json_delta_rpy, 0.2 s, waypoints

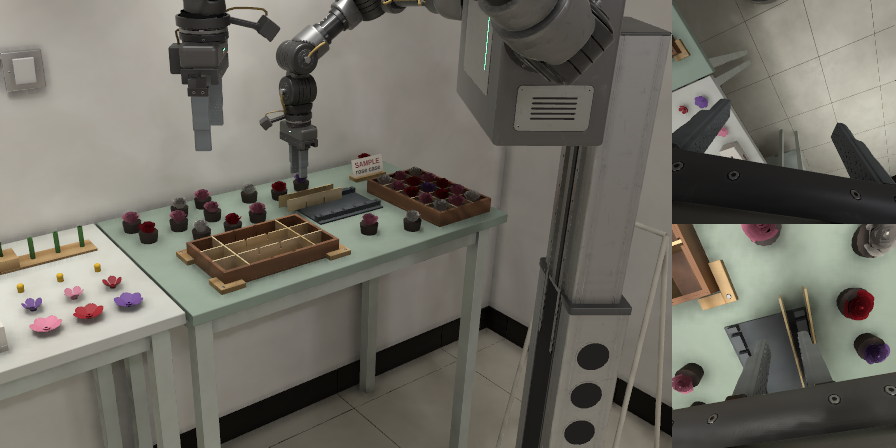R 461 -485 112, 0 0 -100, 54 -84 0, 31. L 555 304 453, 0 0 -100, 0 100 0, 110. Base. Camera 400 1273 738, -2 -91 -40, -100 2 1

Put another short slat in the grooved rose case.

{"right": {"position": {"x": -2.5, "y": -5.2, "z": -0.4}, "rotation": {"roll": -0.1, "pitch": 0.1, "yaw": 1.4}}, "left": {"position": {"x": 0.4, "y": 0.5, "z": -0.3}}}
